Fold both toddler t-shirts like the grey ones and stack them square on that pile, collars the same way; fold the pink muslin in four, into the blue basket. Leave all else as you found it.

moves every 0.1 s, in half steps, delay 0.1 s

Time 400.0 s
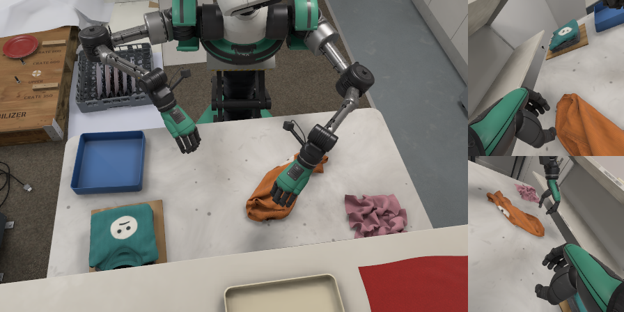C558 R470733406500600500570500429040t515520624i521574625m504574625r487575621l472577609e393701480 L546742366500600500572500570035t515478624i521428625m504428625r488428622l472426609e606713452

L568498508500502500500e535498523
L567498510
L569500514502502499500
L568500517502504499500
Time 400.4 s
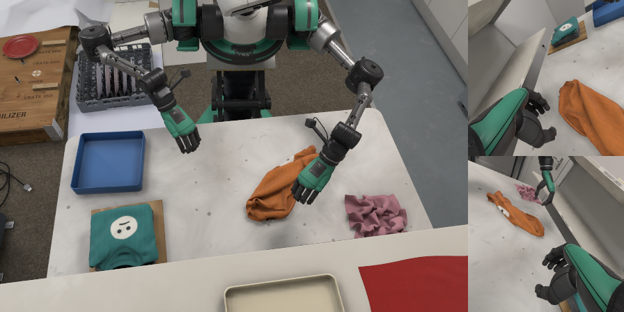C558 R470733406500600500570500429040t515520624i521574625m504574625r487575621l472577609e393701480 L561741368500600500572500569035t515478624i521428625m504428625r488428622l472426609e614713457

L568500517
L567498519500502500500
L562498519500504500500
L557498517
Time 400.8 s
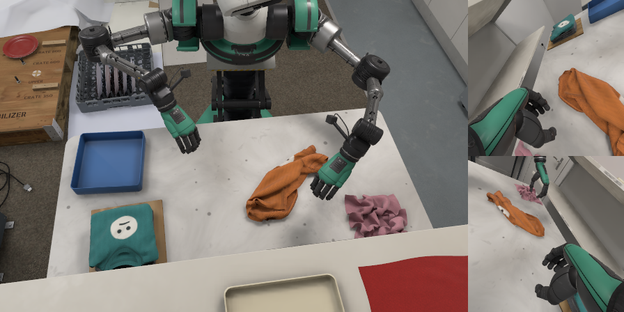C558 R470733406500600500570500429040t515520624i521574625m504574625r487575621l472577609e393701480 L576741372500600500574500568035t515478624i521428625m504428625r488428622l472426609e621714463

L544500514
L529500510
L516500506
hold
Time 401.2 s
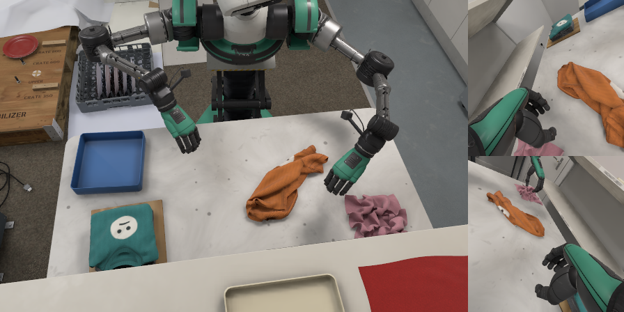C558 R470733406500600500570500429040t515520624i521574625m504574625r487575621l472577609e393701480 L585741376500600500575500566035t515478624i521428625m504428625r488428622l472426609e625714468

hold
hold
R494498501 L490502498500504500500l500499500
R487498502500498500500 L480504496500508500500
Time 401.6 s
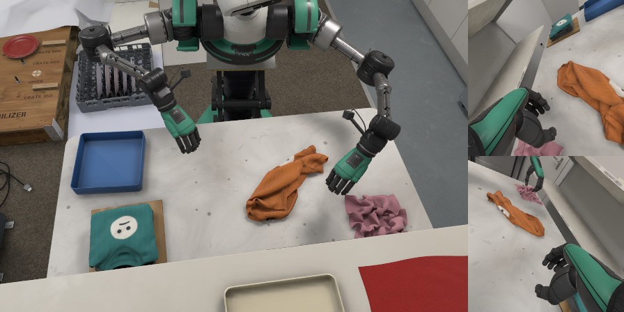C558 R470733406500600500570500429040t515520624i521574625m504574625r487575621l472577609e393701480 L586741376500600500575500566035t515478624i521428625m504428625r488428622l472426609e626714468

R478498504 L469508495501510497500
R469498506500496500500 L456512492501514497500e478498477
R463496506500496500500 L447518490501516497500e473498471
R459494506500496500500 L444520489501518497500
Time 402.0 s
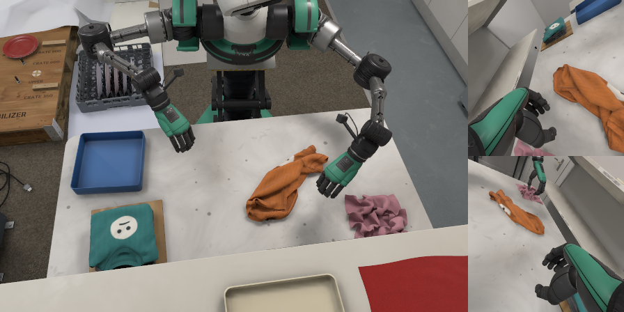C558 R464733406500600500572500430040t515520624i521574625m504574625r487575621l472577609e391702483 L578744374501600501581498559035t515478624i521428625m504428625r488428622l472425609e622714464

R457494507500496500500 L444522489503520496500
R455494508500494500500 L445522491501520497500
R455494508 L447524492501518497500
R458494509500496500500 L450524493501518497500
